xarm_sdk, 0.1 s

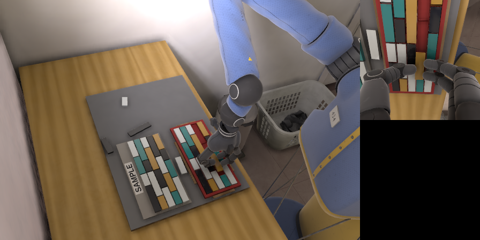R 503 -9 41, 1 -1 -100, -94 -35 0, 14, tips 0 -19 158, 15 17 160, -15 17 160. Base. Camera 742 637 1033, -9 -64 -76, -100 3 9
arm.set_servo_cartesian([502.6, -8.7, 41.0, -179.9, -0.5, -69.4])
arm.set_gripper_position(78)
arm.move_thumb(0.0, -19.4, 158.4)
arm.move_index(15.2, 17.1, 160.4)
arm.move_middle(-15.2, 17.2, 160.3)
base.move(0.0, 0.0, 0.0)

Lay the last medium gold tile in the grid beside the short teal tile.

arm.set_servo_cartesian([495.7, -3.5, 35.9, -180.3, 0.0, -68.1])
arm.set_gripper_position(0)
arm.move_thumb(0.0, -15.2, 156.1)
arm.move_index(15.2, 13.2, 158.4)
arm.move_middle(-15.2, 14.0, 159.0)
